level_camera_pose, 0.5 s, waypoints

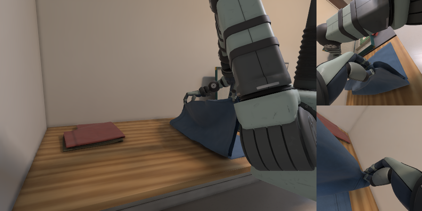R 188 237 1129, -39 92 1, -87 -36 34, 0, tips 14 36 103, 19 46 107, 6 41 104, -11 38 102. L 318 125 735, -1 100 0, -66 0 -75, 0, tips 13 -36 102, 17 -46 105, 3 -47 105, -11 -42 102. Base. Camera 1156, 1 22 98, 100 -5 0
R547559532461592501413464534000t500500500i500500500m500500500r500500500 L580531434499600500434500425000t500500500i500500500m500500500r500500500 B500500500

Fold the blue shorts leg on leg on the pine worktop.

R546559532462592501413464534000t503531481i497474487m498491495 L579531433500600500434500425000t504472483i500520490m501510495r500501500 B501503500
